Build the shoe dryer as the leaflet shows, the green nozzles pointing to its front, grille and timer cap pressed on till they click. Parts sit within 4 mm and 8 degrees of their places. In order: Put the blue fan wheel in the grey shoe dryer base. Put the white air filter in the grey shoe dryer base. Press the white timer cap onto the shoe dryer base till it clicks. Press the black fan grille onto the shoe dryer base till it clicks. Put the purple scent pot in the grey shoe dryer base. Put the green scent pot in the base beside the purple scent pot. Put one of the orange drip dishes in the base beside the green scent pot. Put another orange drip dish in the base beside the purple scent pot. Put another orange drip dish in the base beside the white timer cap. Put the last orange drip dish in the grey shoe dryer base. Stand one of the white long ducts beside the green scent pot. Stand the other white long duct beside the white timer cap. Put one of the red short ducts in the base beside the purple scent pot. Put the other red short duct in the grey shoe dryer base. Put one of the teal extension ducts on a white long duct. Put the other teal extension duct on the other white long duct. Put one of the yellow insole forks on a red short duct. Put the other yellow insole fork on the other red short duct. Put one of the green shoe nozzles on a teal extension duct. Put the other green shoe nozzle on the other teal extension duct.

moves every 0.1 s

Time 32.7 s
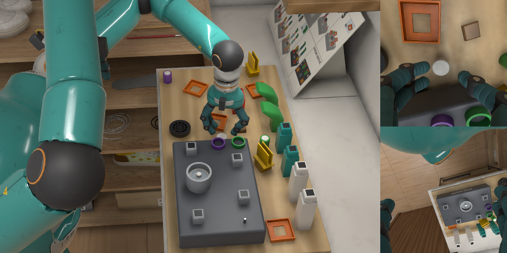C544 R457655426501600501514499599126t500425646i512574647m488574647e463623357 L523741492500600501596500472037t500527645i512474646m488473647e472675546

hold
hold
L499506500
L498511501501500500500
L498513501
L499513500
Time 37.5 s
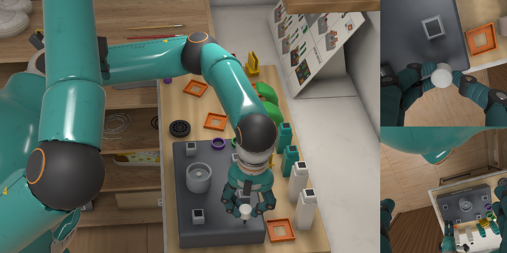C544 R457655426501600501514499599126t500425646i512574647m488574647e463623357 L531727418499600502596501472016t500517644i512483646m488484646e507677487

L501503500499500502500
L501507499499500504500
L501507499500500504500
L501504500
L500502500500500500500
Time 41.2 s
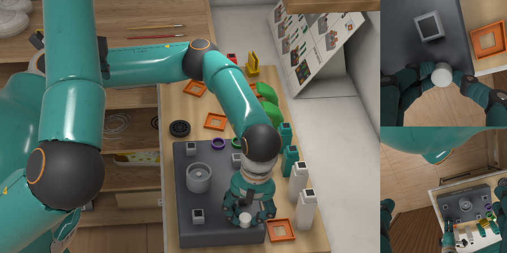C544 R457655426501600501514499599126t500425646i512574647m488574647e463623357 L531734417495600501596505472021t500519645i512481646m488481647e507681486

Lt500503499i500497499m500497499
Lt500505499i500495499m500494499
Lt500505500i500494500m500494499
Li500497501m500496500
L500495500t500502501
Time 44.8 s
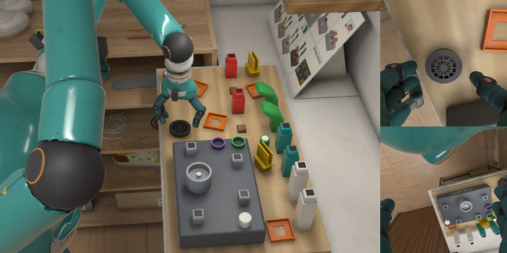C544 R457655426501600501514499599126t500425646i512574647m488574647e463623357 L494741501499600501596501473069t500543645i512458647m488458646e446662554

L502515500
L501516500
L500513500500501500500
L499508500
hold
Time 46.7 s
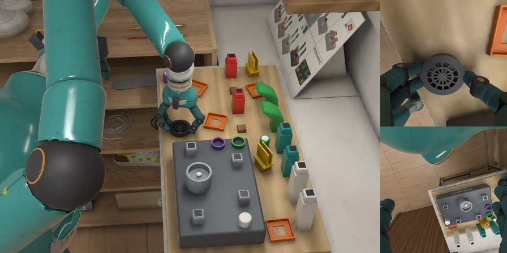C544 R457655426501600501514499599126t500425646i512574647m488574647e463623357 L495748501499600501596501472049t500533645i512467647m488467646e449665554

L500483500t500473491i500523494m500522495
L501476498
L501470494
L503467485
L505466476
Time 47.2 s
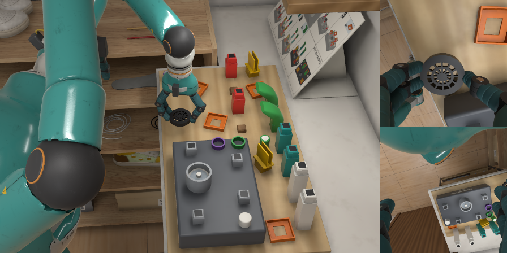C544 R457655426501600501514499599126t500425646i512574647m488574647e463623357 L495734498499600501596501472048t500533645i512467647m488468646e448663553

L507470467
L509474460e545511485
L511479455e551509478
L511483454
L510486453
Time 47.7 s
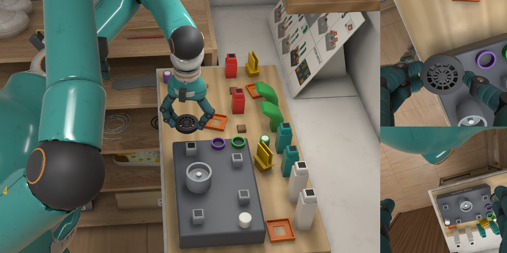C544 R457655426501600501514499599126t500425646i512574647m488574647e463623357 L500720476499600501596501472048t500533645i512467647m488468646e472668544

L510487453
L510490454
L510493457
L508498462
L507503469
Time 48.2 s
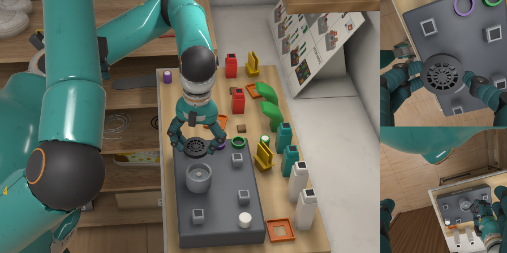C544 R457655426501600501514499599126t500425646i512574647m488574647e463623357 L505716451499600502596502472048t500533645i512467647m488468646e493670523

L505509478
L503512488
L501508495
L500503499
hold
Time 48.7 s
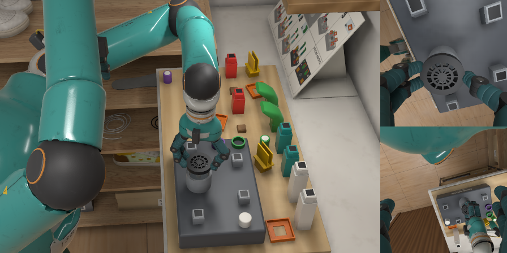C544 R457655426501600501514499599126t500425646i512574647m488574647e463623357 L507720445499600501596501472048t500533645i512467647m488468646e497673517

hold
L500503499
L500506498
L500506499
L500505500
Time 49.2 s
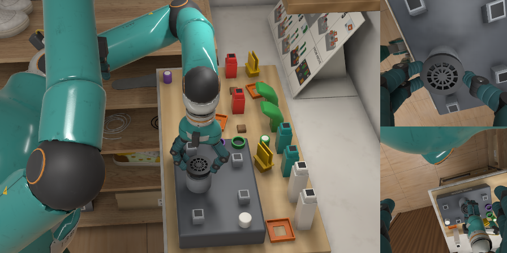C544 R457655426501600501514499599126t500425646i512574647m488574647e463623357 L507722444499600501596501472048t500533645i512467647m488468646e497674517

L500505500
L500505500
L500504500
L500503500
L500502500
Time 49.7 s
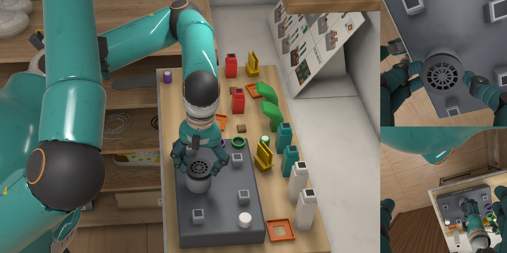C544 R457655426501600501514499599126t500425646i512574647m488574647e463623357 L507724444499600501596501472048t500533645i512467647m488468646e497675517

L500501500
hold
hold
L500503500
L500505500
L500507500
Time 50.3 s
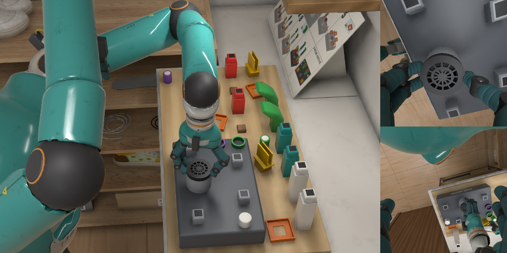C544 R457655426501600501514499599126t500425646i512574647m488574647e463623357 L507725444499600501596501472048t500533645i512467646m488468646e497675517

L500510500
L500511500
L500512500
Le500501501
L500510500
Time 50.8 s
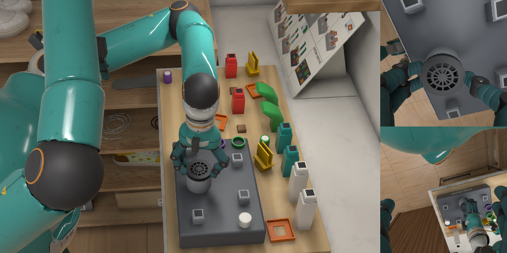C544 R456655426501600501514499599126t500425646i512574647m488574647e463623357 L507725444499600501596501472048t500533645i512467646m488468646e497675517

L500506501
L500501501
L500498500
L500496500
L500496500
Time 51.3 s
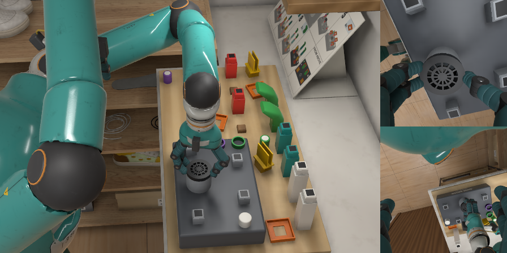C544 R457655426501600501514499599126t500425646i512574647m488574647e463623357 L507725444499600501596502472048t500533645i512467646m488468646e497675517

L500496500
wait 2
Lt500486497i500512498m500511498
Lt500500499i500501500m500501500
Lt500501500i500499500m500499500
Lt500502500i500497500m500497500
Lt500503500i500497500m500497500
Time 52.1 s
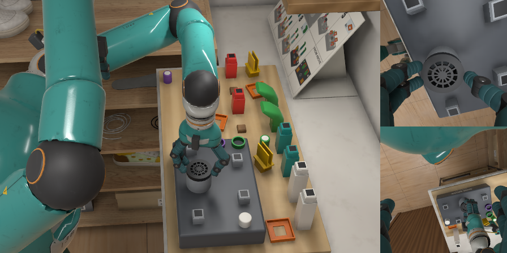C544 R456655426501600501514499599126t500425646i512574647m488574647e463623357 L507724444499600501596501472053t500535645i512465647m488465647e497674517

Lt500506500i500494500m500494500
Li500496500
hold
hold
hold
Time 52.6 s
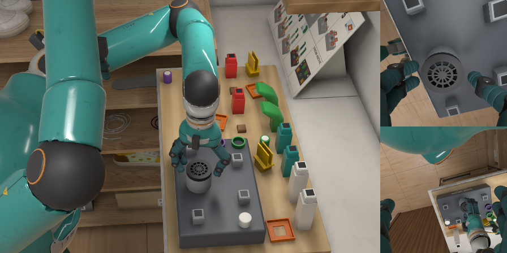C544 R457655426501600501514499599126t500425646i512574647m488574647e463623357 L507724444499600501596501472064t500541645i512460647m488460647e497674517

L500494500
L500484501
L498478509
L495479522
L492486536
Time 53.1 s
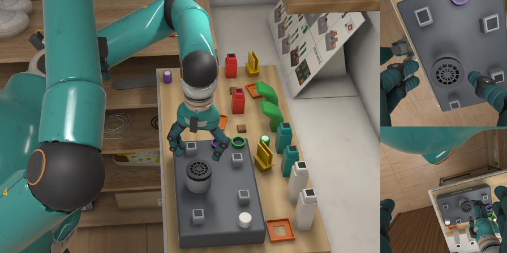C544 R457655426501600501514499599126t500425646i512574647m488574647e463623357 L505715451499600501596501472064t500541645i512460647m488460647e494670521

L490496547
L489503552
L489507553
L489509552
L489509552
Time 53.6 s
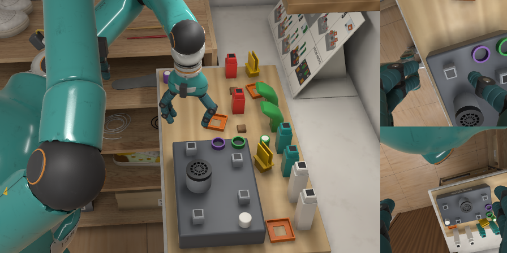C544 R457655426501600501514499599126t500425646i512574647m488574647e463623357 L500717480499600501596501472064t500541645i512460647m488460647e471668544

L489509552
L490509552500499500500
L489509552
L489509552
L490509552e450484501
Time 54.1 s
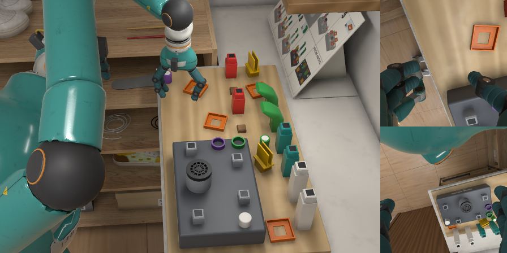C544 R457655426501600501514499599126t500425646i512574647m488574647e463623357 L494722509499600501596501473064t500541645i512460647m488460647e438658554

L490509553e456488499
L490509552e462490496
L489509553e467491494
L489510552e474493494
L490511550e480495496
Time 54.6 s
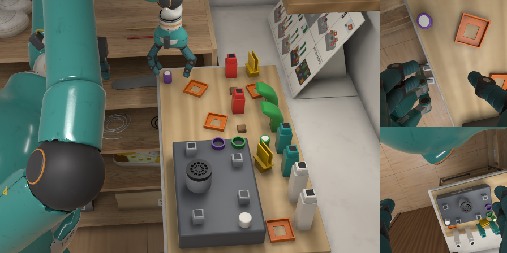C544 R457655426501600501514499599126t500425646i512574647m488574647e463623357 L488728538499600500596501473064t500541645i512460647m488460647e418652552

L491514544e488498497
L493516536
L495517526
L497517516
L499514508
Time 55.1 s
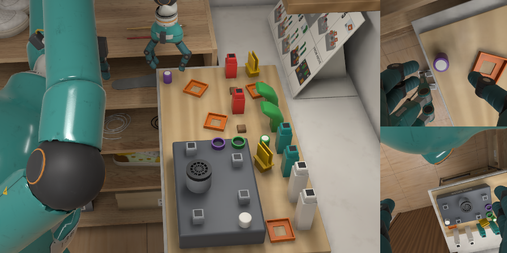C544 R457655426501600501514499599126t500425646i512574647m488574647e463623357 L485737553499600501596501472064t500541645i512460647m488460647e415652551

L500506503
L500501500
hold
hold
L500505500t500492501i500508500m500508500
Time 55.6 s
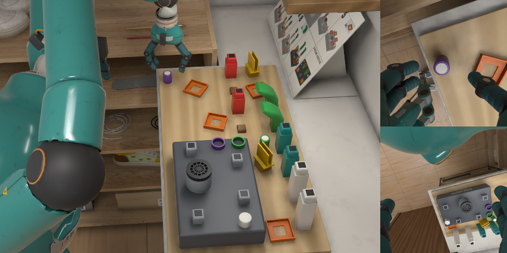C544 R457655426501600501514499599126t500425646i512574647m488574647e463623357 L485738553499600501596501472064t500541645i512460647m488460647e416652551

L499511500500501500500t500488501i500512500m500512500
L499514499t500488500i500512500m500512500
L499513499t500497499i500503499m500503499
L499511500t500488497i500509498m500509498
L500508500t500497500i500503500m500503500
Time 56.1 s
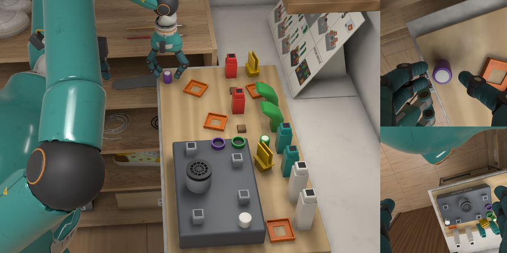C544 R457655426501600501514499599126t500425646i512574647m488574647e463623357 L484744553499600501596502471035t500525644i512474646m488473646e418652552

L500504500t500488497i500510498m500510498
Lt500502501i500500501m500500501
hold
L500500500
Lt500498501i500503500m500503500
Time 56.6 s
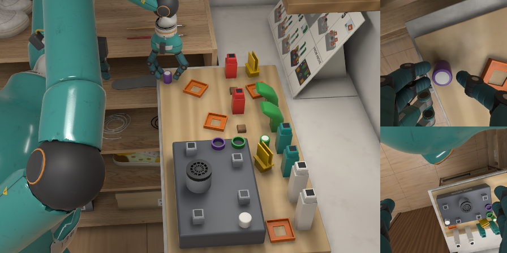C544 R457655426501600501514499599126t500425646i512574647m488574647e463623357 L484745553499600501596502471033t500525645i512475647m488475647e418653552

Li500505500m500505500
Lt500496500
Lt500495500i500505500m500505500
Lt500495500i500505500m500505500
Lt500496500i500505500m500505500
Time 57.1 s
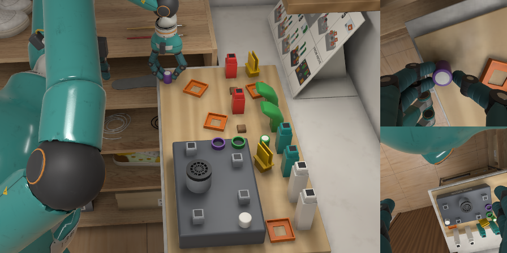C544 R457655426501600501514499599126t500425646i512574647m488574647e463623357 L484745553499600501596502471020t500519645i512482647m488482647e418653552

Lt500501500i500499500m500505500
Lt500499500i500501500m500501500
Lt500493497i500506498m500504498
Lt500487495i500510497m500507497
L500499500t500489496i500508497m500506497
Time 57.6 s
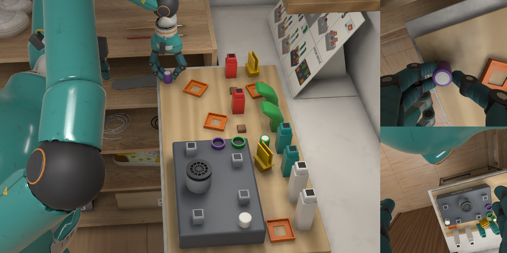C544 R457655426501600501514499599126t500425646i512574647m488574647e463623357 L484745553499600501596502471018t500518645i512483647m488484646e418653552

L500491500t500489496i500509497m500507497
L500482498
L503476492e492500499
L508473482e497502501
L514476470
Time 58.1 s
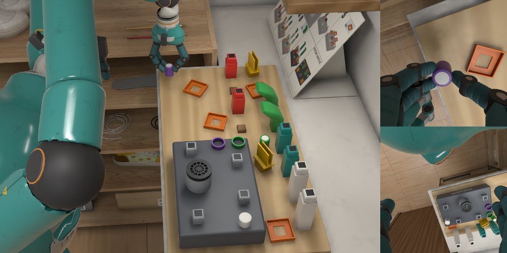C544 R457655426501600501514499599126t500425646i512574647m488574647e463623357 L486735549499600501596501472017t500518645i512483647m488484646e416652552

L518481460
L520485453
L522488451
L522490451
L522490451t500489496m500508497
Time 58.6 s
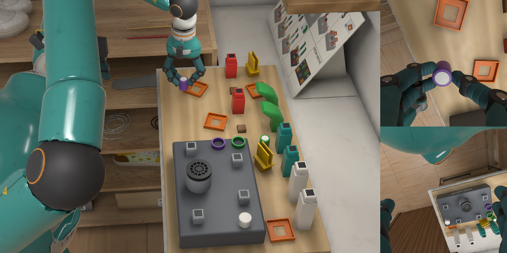C544 R457655426501600501514499599126t500425646i512574647m488574647e463623357 L498726522499600501596501472017t500518645i512483647m488484646e430656554

L522490451
L522490450
L523490450
L523490451e554517487
L522492452
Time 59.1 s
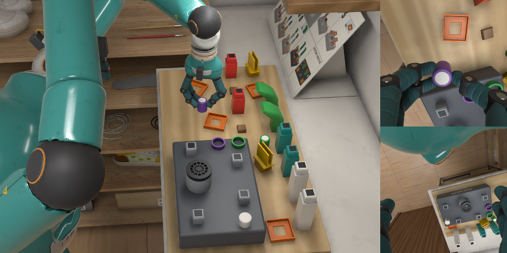C544 R457655426501600501514499599126t500425646i512574647m488574647e463623357 L511721494499600501596501472017t500517645i512483647m488484646e458666551

L521494453
L518499459
L515504466
L511510477
L506513487
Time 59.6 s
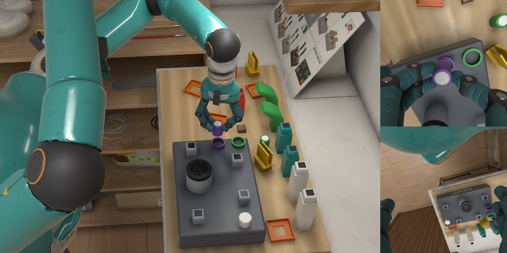C544 R457655426501600501514499599126t500425646i512574647m488574647e463623357 L518722476499600501596502472017t500517645i512483647m488484646e479672539

L502509495
L500503499
hold
L500500500
hold
L501504499501500501500
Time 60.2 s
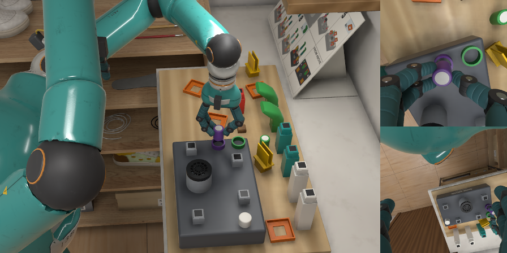C544 R457655426501600501514499599126t500425646i512574647m488574647e463623357 L519724475499600501596501472017t500517645i512483647m488484646e481673538

L501507498502500501500
L501506498502499501500
L500503499
hold
L500501501
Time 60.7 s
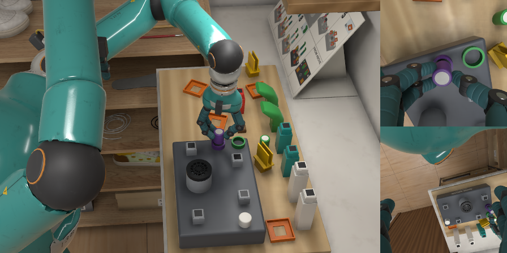C544 R457655426501600501514499599126t500425646i512574647m488574647e463623357 L519727474498600503596503473017t500517645i512483647m488484646e482674537

hold
L500500500
hold
L500501500
L500502500t500490497m500507498
L499504500
L499504499
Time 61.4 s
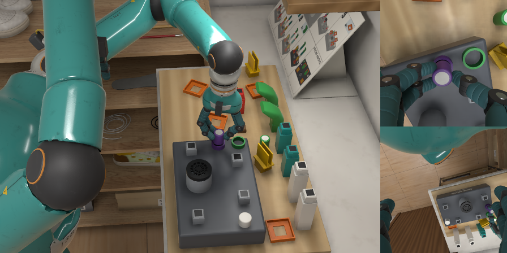C544 R457655426501600501514499599126t500425646i512574647m488574647e463623357 L519728474498600503596503473017t500517645i512483647m488484646e482674537

L500504500
L500504500
hold
hold
hold
L501504500
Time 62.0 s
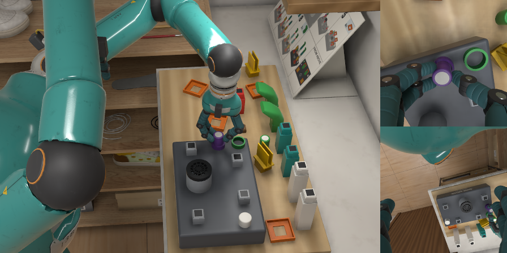C544 R457655426501600501514499599126t500425646i512574647m488574647e463623357 L519729474498600503596503473017t500517645i512483647m488484646e482675537

L501507500
L500505500
hold
Lt500489496i500510496m500508497
L500501500
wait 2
Lt500495498i500505498m500504499
Lt500499500i500500501m500500501
Lt500502500i500499500m500498500
Lt500503500i500497500m500497500
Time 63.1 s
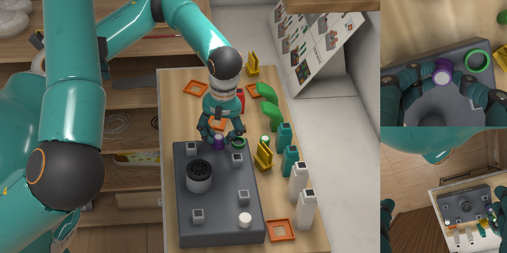C544 R457655426501600501514499599126t500425646i512574647m488574647e463623357 L519731474498600503596503473019t500519645i512482647m488483647e482676537

Lt500504500i500496500m500496500
Lt500505500i500495500m500495500
Lm500496500
Lm500497500
hold
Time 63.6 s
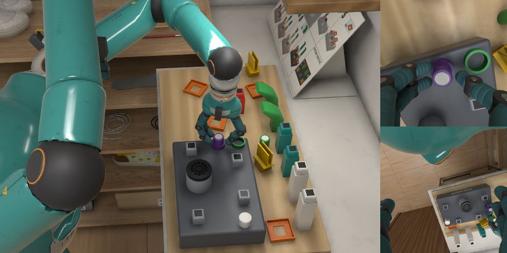C544 R457655426501600501514499599126t500425646i512574647m488574647e463623357 L519731474498600503596503473031t500524645i512477647m488477647e482676537

hold
L500494500
L500484500
L503478501500498500500
L507477503500494500500
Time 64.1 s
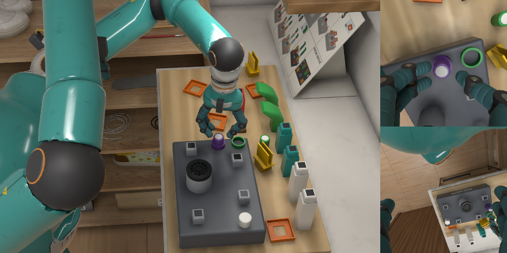C544 R457655426501600501514499599126t500425646i512574647m488574647e463623357 L520724475498600503597503475031t500525645i512476647m488477647e482674537

L513482506500489499500
L519490509500486499500
L523497510500484499500
L523500510500483499500
L522500510500482499500
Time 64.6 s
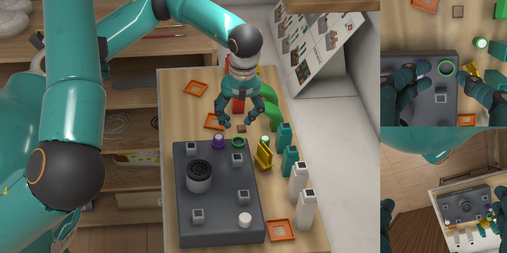C544 R457655426501600501514499599126t500425646i512574647m488574647e463623357 L531720480498600503600502504031t500525645i512476647m488477647e484673535

L521500510500482499500e504497495
L521501509500483499500
L522501509500483499500
L522503510500482500500
L522503510500482499500
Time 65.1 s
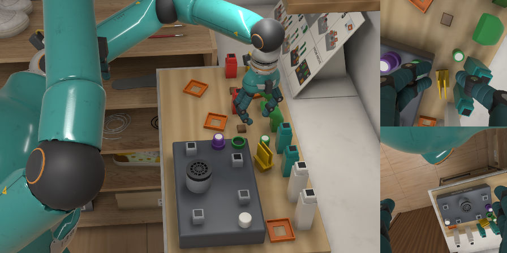C544 R457655426501600501514499599126t500425646i512574647m488574647e463623356 L542721484498600502594501534031t500525645i512476647m488477647e487673532

L522506510500483499500
L521512509499484499500
L515520506499488499500
L507527503
L502527501
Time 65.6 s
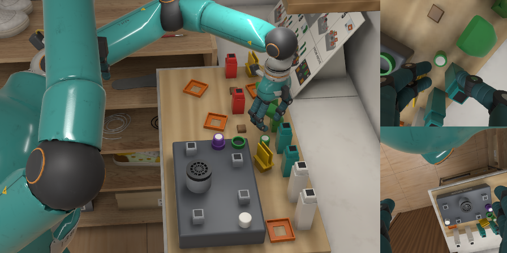C544 R457655426501600501514499599126t500425646i512574647m488574647e463623357 L551731488499600501583500555031t500525645i512476647m488477647e489677529

L499523500500500500500
L499515499
L500506499
hold
hold
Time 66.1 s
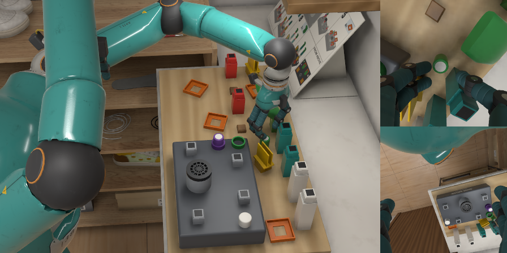C544 R457655426501600501514499599126t500425646i512574647m488574647e463623357 L550737488499600501583500555031t500525645i512476647m488477647e489680530

L500505500t500502500i500498500m500498500
L500511501500499500500
L499514500
L499513500
L500511500
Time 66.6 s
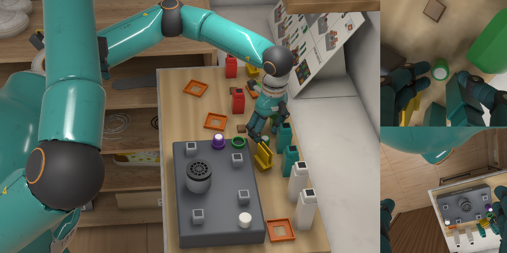C544 R457655426501600501514499599126t500425646i512574647m488574647e463623357 L550742488499600501583500556035t500526645i512475647m488475647e489682530

L500508500
L500504500
hold
L500500500
hold
Lt500496500i500505500m500504500
Lt500495500m500505500
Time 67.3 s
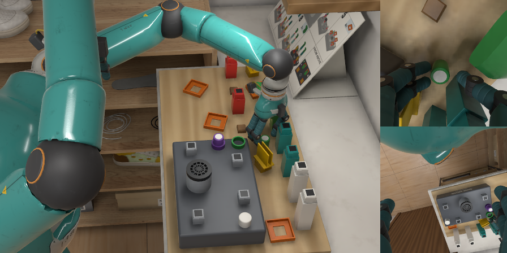C544 R457655426501600501514499599126t500425646i512574647m488574647e463623357 L550744488499600501583500556031t500525645i512476647m488476647e489683530

Lt500495500i500505500m500505500
Lt500495500i500505500m500505500
Lt500495500i500505500m500505500
Lt500495500i500505500m500505500
Lt500500501i500506500m500502500
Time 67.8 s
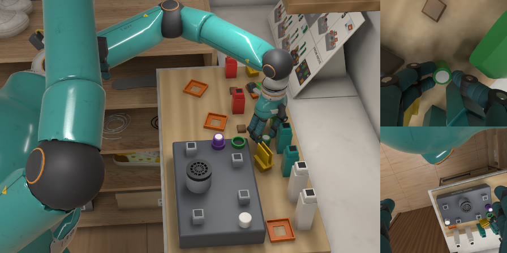C544 R457655426501600501514499599126t500425646i512574647m488574647e463623357 L550744488499600501583500556020t500519646i512482647m488482647e489683530

Lt500495498i500505498m500504498
Lt500488495i500508496m500509496
Lt500485493i500509495m500510496
L500499500t500489495i500507497m500507497
L500491500t500489496i500508498m500508498
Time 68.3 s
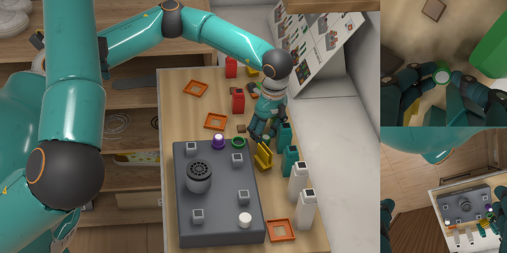C544 R457655426501600501514499599126t500425646i512574647m488574647e463623357 L550744488499600501583500556017t500517645i512483646m488483646e489683530

L500481500t500489496i500509497m500509497
L500471500i500510497
L498466499500499500500t500488496m500510497
L494465496500495500500
L488470493500491500500
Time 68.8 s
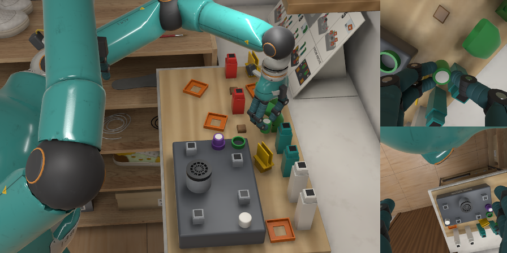C544 R457655426501600501514499599126t500425646i512574647m488574647e463623357 L548727487499600501580500560017t500517645i512483646m488483646e489677530

L481480489500486500500t500487495i500510497
L478491486500482501500
L477496486500481501500i500511496m500511496
L478497487500482500500t500486494i500512496e495492504
L480498488500485500500t500485494m500512496
